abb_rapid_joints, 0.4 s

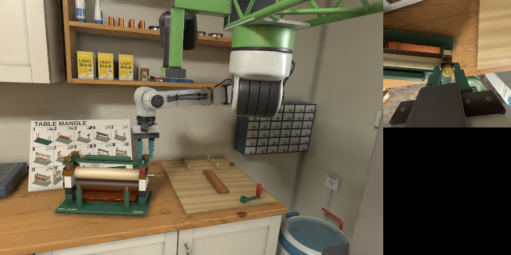R joints 21 85 -98 129 81 -87 104, 683 244 1092, 1 0 -100, 8 -100 0, 31. Torso joints 574. Base. Camera -210 300 1423, 94 -25 -23, -24 -97 6
MoveAbsJ [21.4,85.2,-97.9,129.1,80.9,-86.8,103.9], vmax, fine, tool0;
g_MoveTo 31.3;
Set_torso [574.4];
Set_base [0.0,0.0,0.0];

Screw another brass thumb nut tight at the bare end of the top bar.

MoveAbsJ [20.9,88.3,-99.8,128.9,82.3,-83.6,51.7], vmax, fine, tool0;
Set_torso [575.3];
